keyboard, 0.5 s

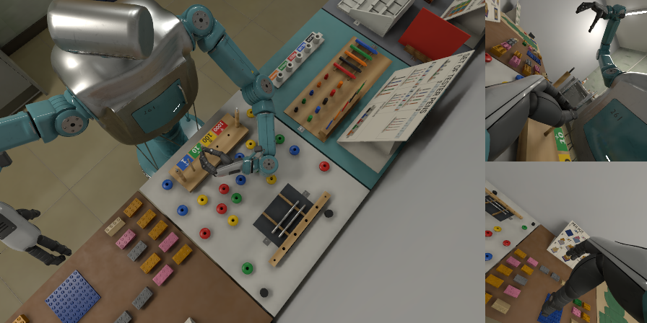R -415 665 47, 0 100 0, 68 0 -73, 96, tips 15 -12 123, 21 106 124, 4 106 125. L -122 960 339, -77 -1 63, 63 2 77, 2, tips 20 -39 124, 18 -55 125, 5 -56 125. Base. Camera 1882, 1 95 31, 100 -1 0

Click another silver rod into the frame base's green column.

L> a1 r9 x2 thumb -2 18 10 index 1 -12 6 middle -1 -6 3
